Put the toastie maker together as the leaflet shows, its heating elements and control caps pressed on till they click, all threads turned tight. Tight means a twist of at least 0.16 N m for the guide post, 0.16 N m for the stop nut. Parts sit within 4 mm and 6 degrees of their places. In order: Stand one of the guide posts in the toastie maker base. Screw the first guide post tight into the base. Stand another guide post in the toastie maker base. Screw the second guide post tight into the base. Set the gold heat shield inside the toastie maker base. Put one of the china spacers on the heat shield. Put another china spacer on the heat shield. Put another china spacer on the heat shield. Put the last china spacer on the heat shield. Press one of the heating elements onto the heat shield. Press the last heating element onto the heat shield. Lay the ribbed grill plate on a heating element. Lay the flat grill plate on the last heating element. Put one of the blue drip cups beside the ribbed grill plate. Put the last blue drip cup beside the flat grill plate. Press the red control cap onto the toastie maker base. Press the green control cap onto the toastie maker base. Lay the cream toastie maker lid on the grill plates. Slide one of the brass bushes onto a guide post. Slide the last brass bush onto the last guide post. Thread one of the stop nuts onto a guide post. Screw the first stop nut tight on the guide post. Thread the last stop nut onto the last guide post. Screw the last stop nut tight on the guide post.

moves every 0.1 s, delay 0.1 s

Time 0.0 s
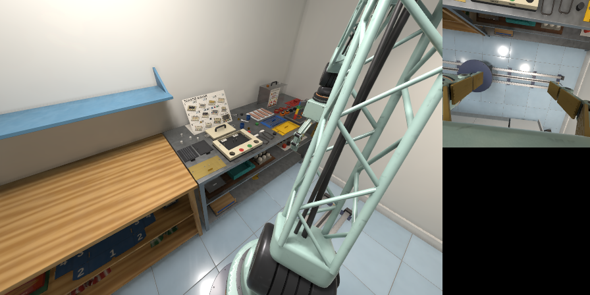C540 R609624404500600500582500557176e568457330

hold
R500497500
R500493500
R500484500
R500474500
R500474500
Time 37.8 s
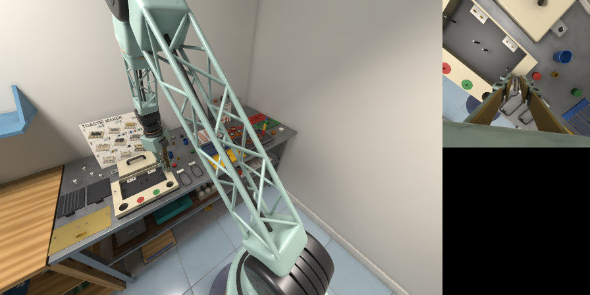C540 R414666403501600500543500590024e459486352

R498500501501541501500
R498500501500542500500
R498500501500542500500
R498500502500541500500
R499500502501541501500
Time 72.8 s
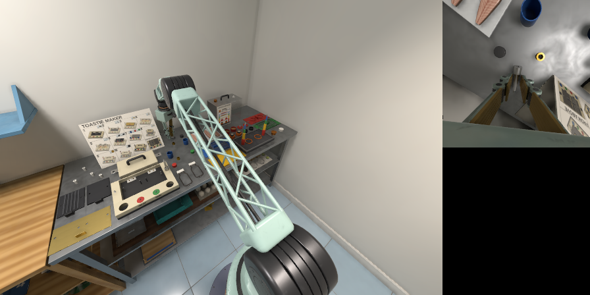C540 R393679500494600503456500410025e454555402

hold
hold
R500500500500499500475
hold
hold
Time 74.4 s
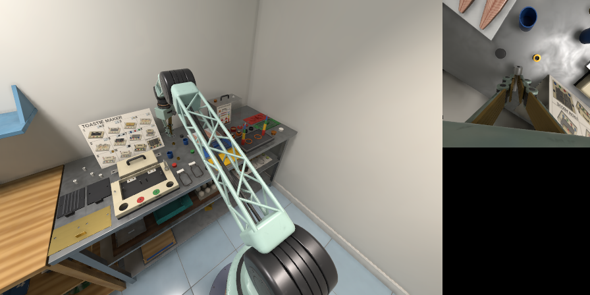C540 R395672497494600503457500410011e456545399

R529496458
R532497454
R534499451
R535501450
R532505454
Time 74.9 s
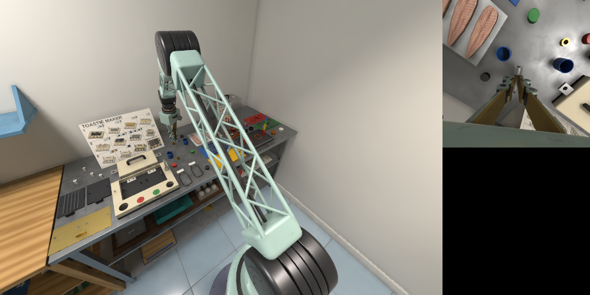C540 R412671473492600505457502410011e465515387

R527510461497501498500
R517517475
R508520488
R501517498
R500510500
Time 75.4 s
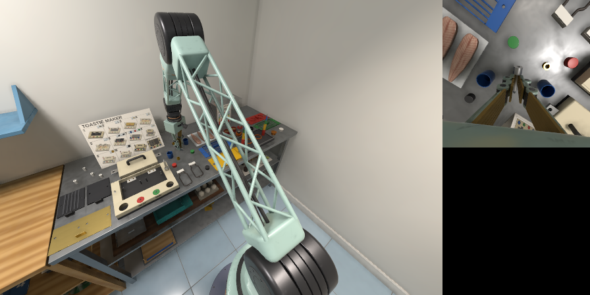C540 R420678461494600503456500410011e467510384

R500503500
hold
hold
R500500500500500500514
hold
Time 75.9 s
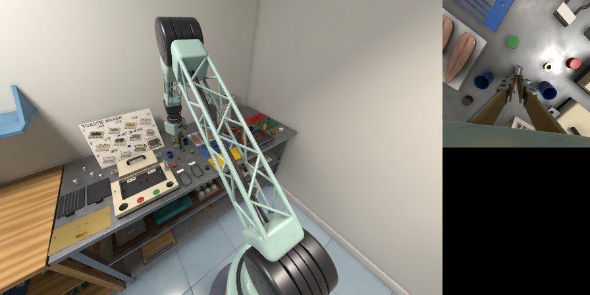C540 R420680461494600503456500410011e466513386

hold
hold
hold
hold
R500496500
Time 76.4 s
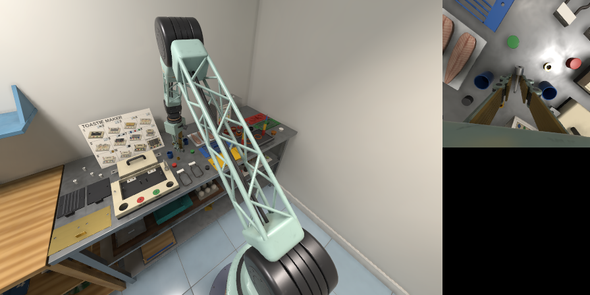C540 R420680461494600503456500410025e466513386

R500490500
R500481500
R500476500500499500511
R500480500500495499500
R499488500499490498500
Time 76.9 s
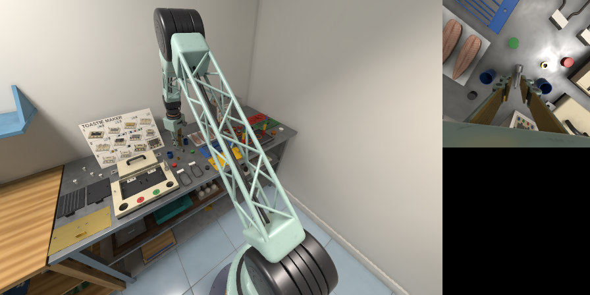C540 R420672461494600503457500410027e468509383

R499496500498480495500
R499498501498470493500
R499499501497464493500
R499499501495462493500
R499500501494462493500
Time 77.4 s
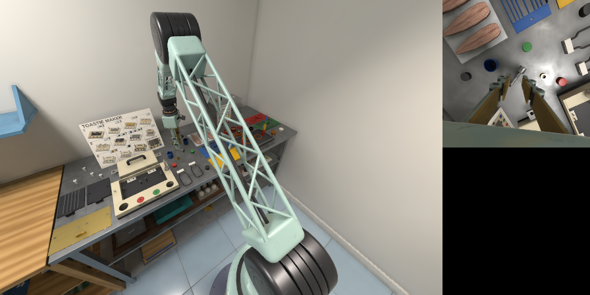C540 R420669462504600498511497401036e464512384

R498500500493461493500
R498498500492461494500
R499499500491461494500
R500499501490461495500
R499500501489462495500
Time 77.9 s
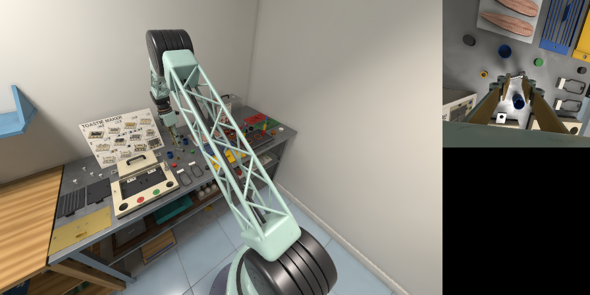C540 R419668462517598491568482429036e458519386

R498500501487462496500
R498499500486462496500
R499499501485463497500
R499499500484464498500
R499500501483464498500
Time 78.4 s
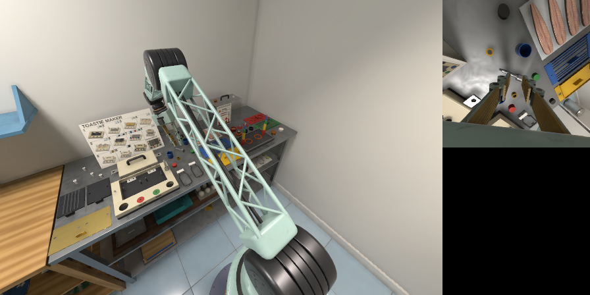C540 R418667462531594484595468495036e451531389

R499500500482464498500
R499500500481465499500
R499500500480465500500
R500499500479466500500
R499500500479467500500
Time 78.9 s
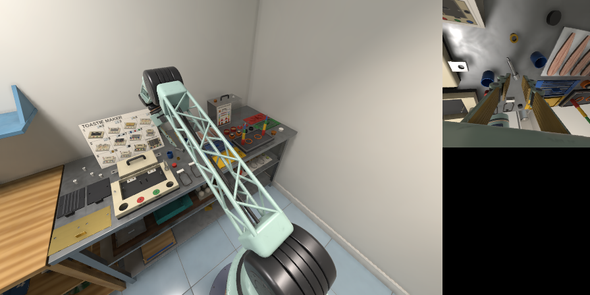C540 R418667462544587478575479563036e445546392

R500501500481472500500
R499502500485479500500
R499507500491487500500
R500511500496494499500
R500511500
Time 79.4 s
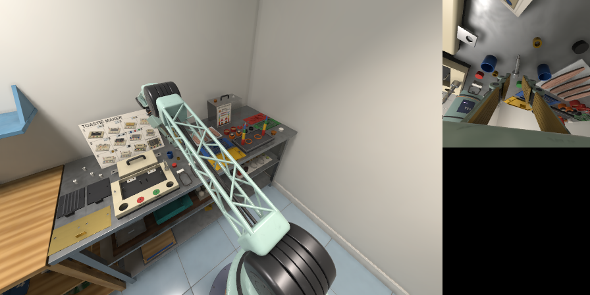C540 R417669462552581474544500590036e439561394

R500508500
R500505500
hold
hold
hold
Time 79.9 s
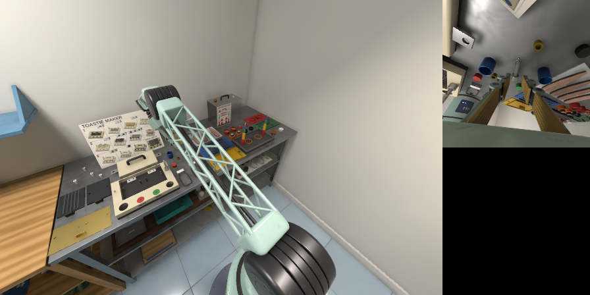C540 R417671463553581474544500590036e439563395

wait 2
R500502499500502500500
R499504498499504500489
R499508499
R500511500500501500500
R500514499
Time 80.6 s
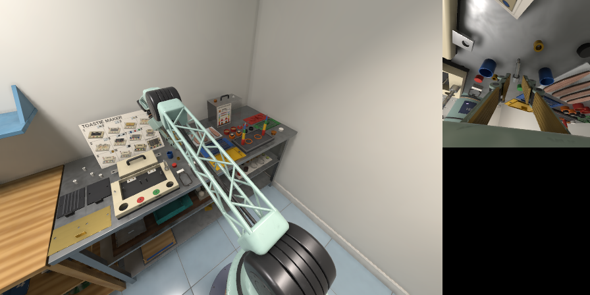C540 R417673462552581472547500588034e439566396

R500515499
R500512500
R500506500
hold
hold
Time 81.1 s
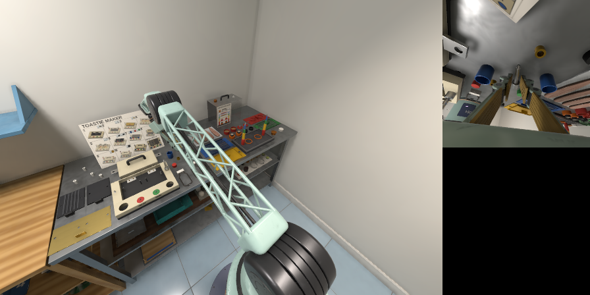C540 R417679462552581472547500588025e439569396

R500500500500500500475
hold
hold
hold
hold
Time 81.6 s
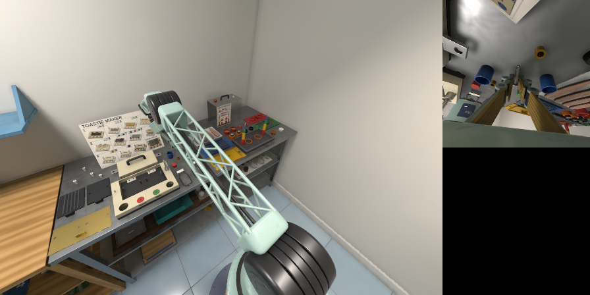C540 R417679462552581472547500588011e439569396

hold
hold
hold
R500497500
R500491500
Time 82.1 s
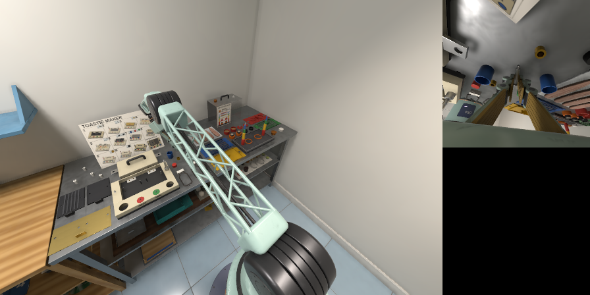C540 R417679462552581472547500588011e439569396

R499479499499500501500
R497467496498498502500
R490460486492494505500
R481460473485488509500
R474471460479483513500
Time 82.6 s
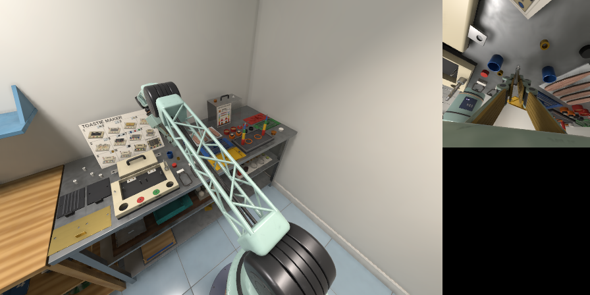C540 R414665458549582470541509591011e440560394

R468482451474479517500
R466492447472478520500
R465496447472478521500
R465498447473478523500
R465498447474479525500
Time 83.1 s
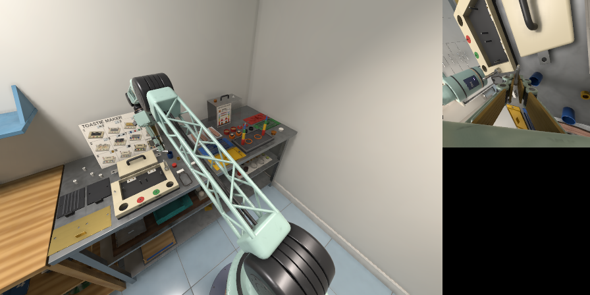C540 R397657432538579452493554584011e436550387

R465498446475479527500
R465497447476480528500
R465498448477481529500
R465498447478481530500
R464498447479482531500
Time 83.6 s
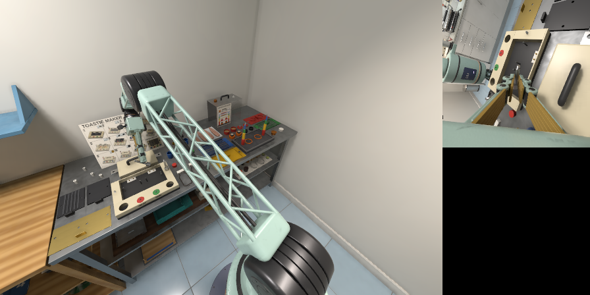C540 R379656405525571434436563544011e431547382

R465498447480483532500
R465498448480484533500
R466498448481485534500
R469499454484488531500
R474500461487491526500
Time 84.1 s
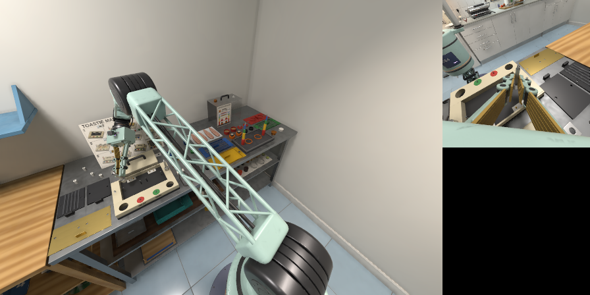C540 R359654375510555417401517499011e423548375

R484505475492495517500
R492509488496498509500
R498510497
R499508500499500501500
R500504500
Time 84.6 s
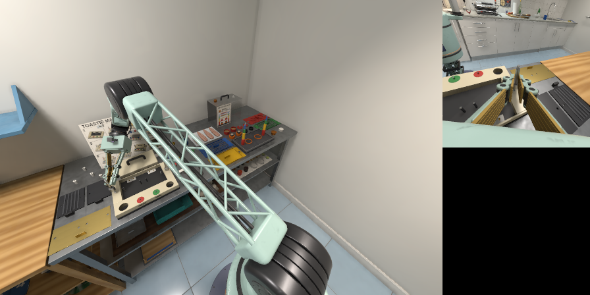C540 R354658368506550414400500493011e421550373

hold
hold
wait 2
R501501500
R501502500
R501504500
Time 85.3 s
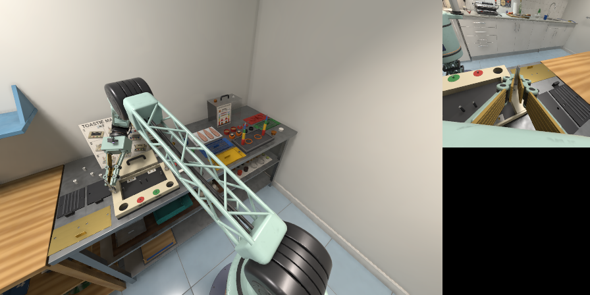C540 R355658368506550414400500493011e421551374

R500505500
R500506500
R500506500
R500506500
R500507500
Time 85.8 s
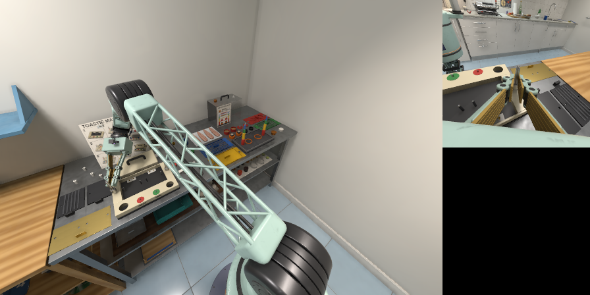C540 R355660368507549413400500492011e420553374

R500508499
hold
hold
R500503500
R500500500
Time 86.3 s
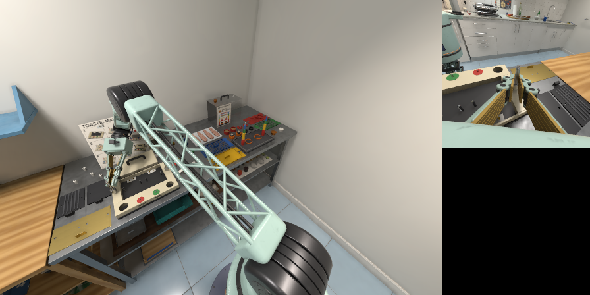C540 R354660368506548413400500493011e420554375

R500499500
hold
hold
hold
hold
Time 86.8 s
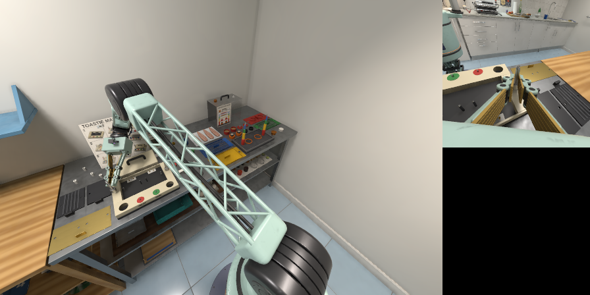C540 R355660368506550414400500493011e421552374

hold
R501499500499501500500
hold
R501500500
hold
R500501500
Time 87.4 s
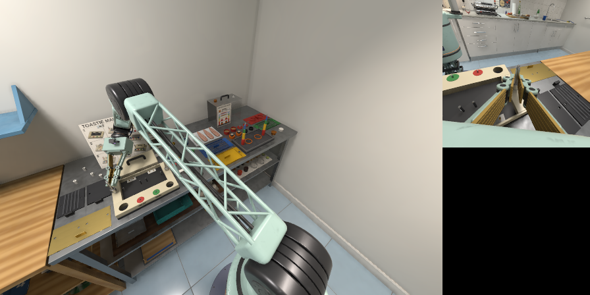C540 R355660368506549413400500494011e421552374

R500502500
R500502500
R500503500
hold
hold
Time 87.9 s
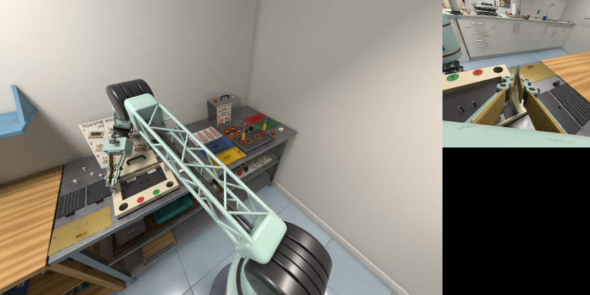C540 R355660368506549413400500493011e421553375

R500501500
R500499500
hold
R499499501
hold
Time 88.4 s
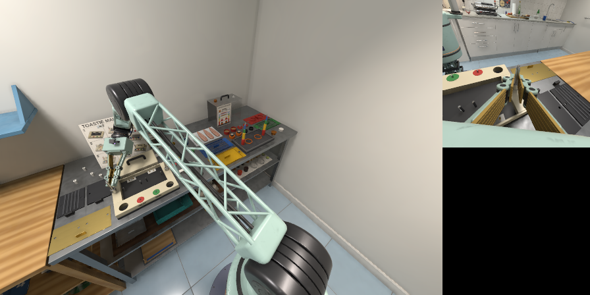C540 R355660368506549413400500493011e421552374

hold
R500501500
hold
R500502500
R500502500
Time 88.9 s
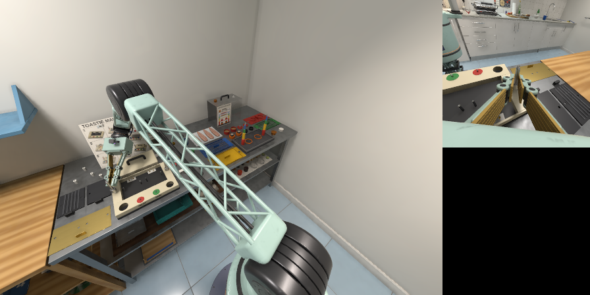C540 R355660369506549413400500493011e421552374

R500502500
hold
hold
R500501500
R500502500
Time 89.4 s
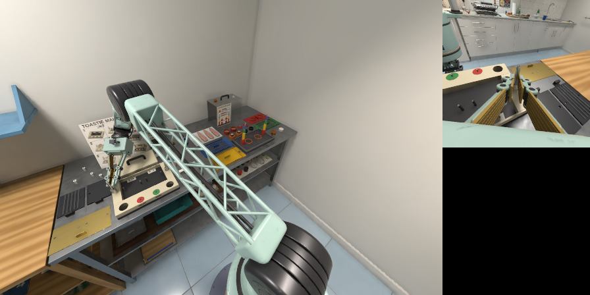C540 R355661369506549413400500493011e421553375

R500502500
R500502500
R500501500
hold
hold
R500501500500500500529
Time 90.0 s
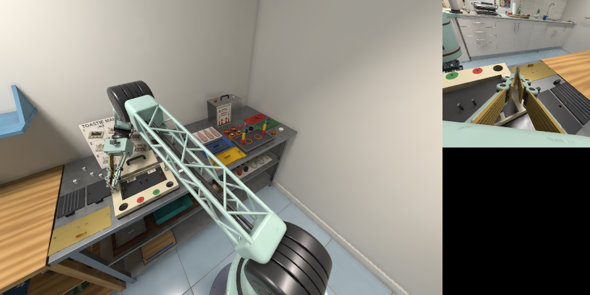C540 R355662369506549413400500493011e421554375

R500500500
hold
hold
hold
hold
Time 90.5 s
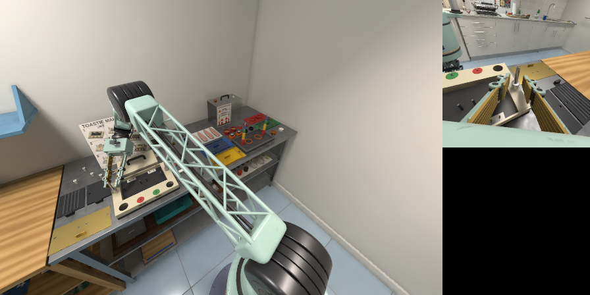C540 R355662369506549413400500493040e421554375

hold
hold
R500500499503500500500
R500500499506500500500
R500500497513500501500
R500501496521500502500
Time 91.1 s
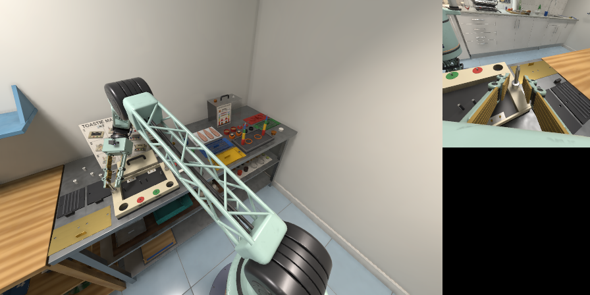C540 R355662368506554416400500493040e421551374

R500498495526500502500
R500498496529499502500
R501500497530499501500
R501498495531499501500
R500498495532500501500
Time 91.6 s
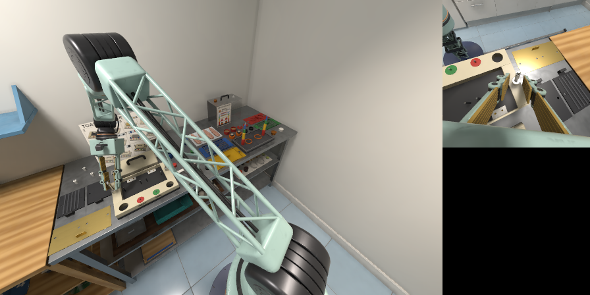C540 R355663366503585447400500494040e424520356

R500498495532500502500
R501498495530499502500
R500499496527499501494
R499504497520499500500
R499508498512500500500
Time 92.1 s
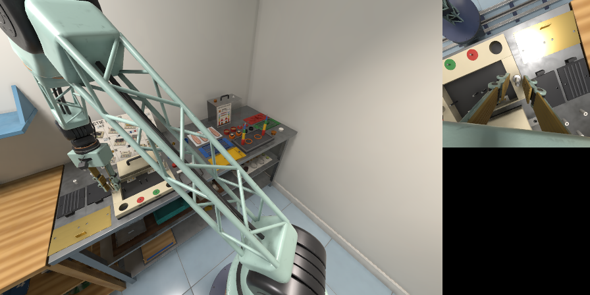C540 R355663364500600495400499494039e428494327

R500510500
R500508500
hold
R500502500
hold
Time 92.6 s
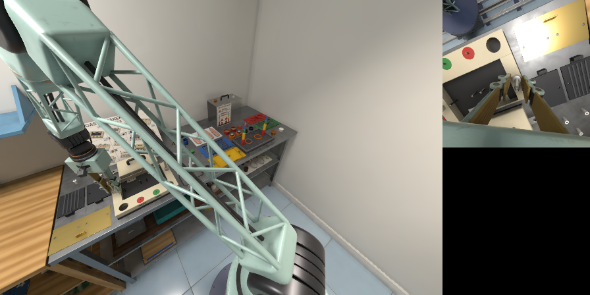C540 R355666363500600500400500494034e426495326

hold
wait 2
R499500500501500500487
R499501499
hold
hold
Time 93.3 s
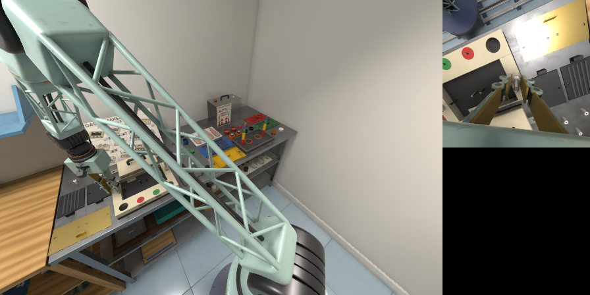C540 R355666363500600501400500494025e426495325

hold
hold
R500500500500500500494
hold
hold
R500500500500517500500
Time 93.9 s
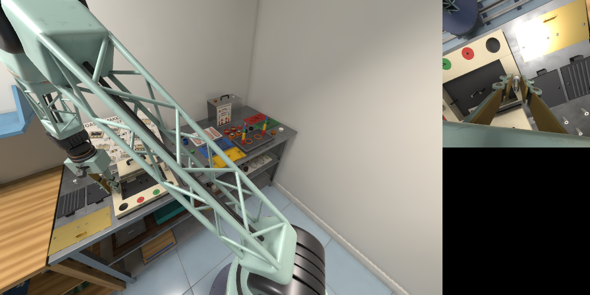C540 R355666363500600501400500494025e426495325

R500500500500534500500
R499500500500542500500
R499500500500542500500
R500500500500542500500
R500500500500542500500
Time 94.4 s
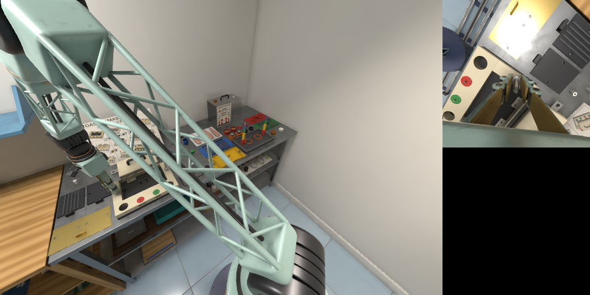C540 R355666363501600500420500560025e426495325

R500500500500543500500
R499500500500543500500
R499500500500542500500
R499500500500542501500
R500500500500542501500
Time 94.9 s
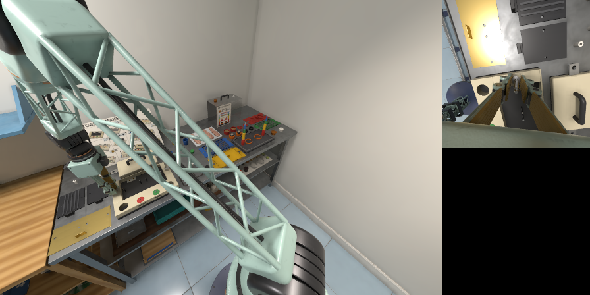C540 R355666363501600500478500598025e426495325

R499500500500542500500
R499500500500542500500
R499500500500542500500
R500500500500543501500
R499500500500542500500
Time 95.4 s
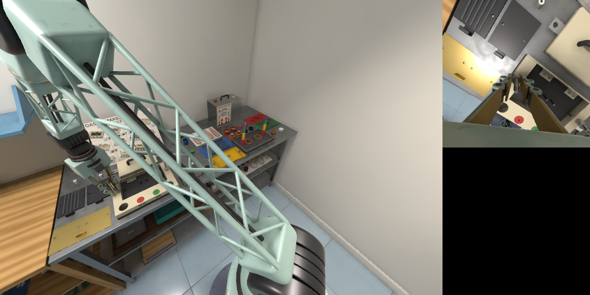C540 R355666363500600500553500585025e426495325

R499500500500542500500
R499500500500542500500
R500500500500543501500
R500500500500543501500
R499500500500542500500
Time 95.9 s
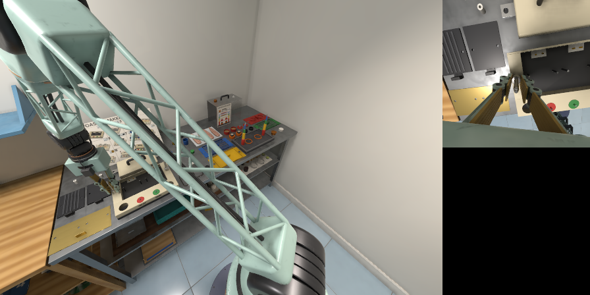C540 R355666363500600500599500514025e426495325

R499500500500542500500
R499500500500542500500
R500500500500542500500
R500500500500542501500
R500500500500542501500
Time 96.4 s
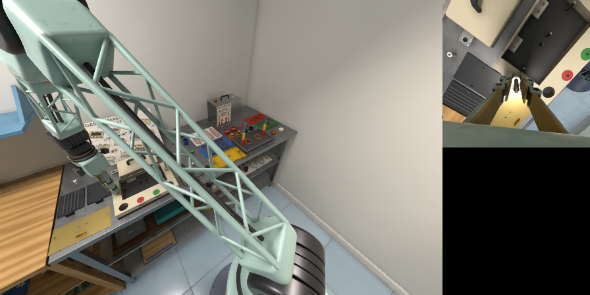C540 R355666363500600500581500441025e426495325

R500500500500543500500
R499500500500543500500
R500500500500542500500
R500500500500542500500
R500500500500542500500
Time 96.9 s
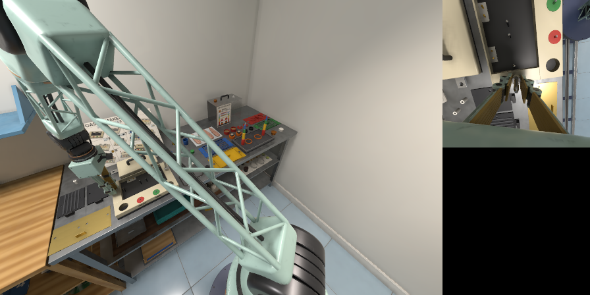C540 R355666363500600500523500403025e426495325

R500500500500540500510
R500500500500528500507
R500500500500514500500
R500500500500505500500
hold
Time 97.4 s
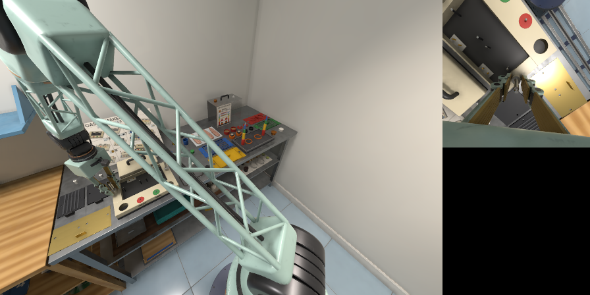C540 R355666363500600500473500404032e426495325

hold
hold
hold
R500500500500483500500
R500500500500466500500
R500500500500458500500
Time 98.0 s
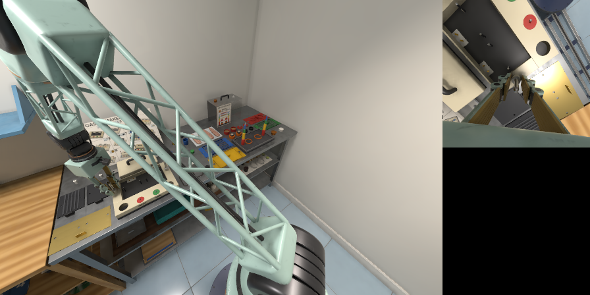C540 R355666363500600500496500400032e426495325

R500500500500458500500
R500500500500459500500
R500500500500459500500
R500500500500459500500
R500500500500459500500
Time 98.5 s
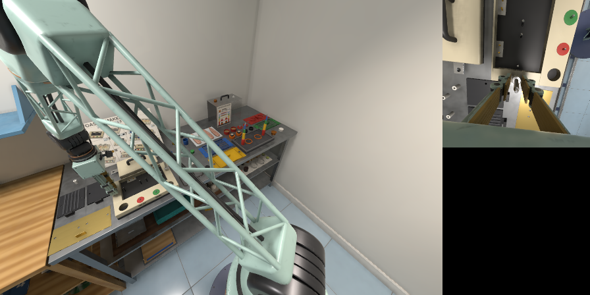C540 R355666363500600500560500420032e426495325

R500500500500458500500
R500500500500458500500
R500500500500459500500
R500500500500459500500
R500500500500459500500
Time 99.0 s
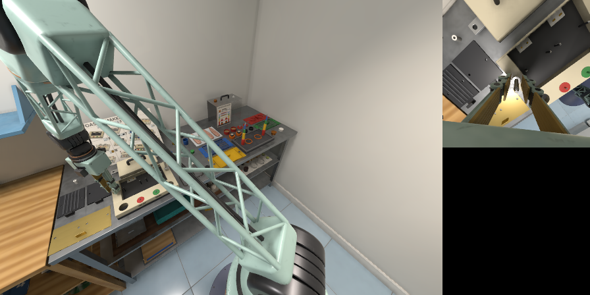C540 R355666363500600500599500485032e426495325

R500500500500459500500
R500500500500459500500
R500500500500459500500
R500500500500459500500
R500500500500458500500
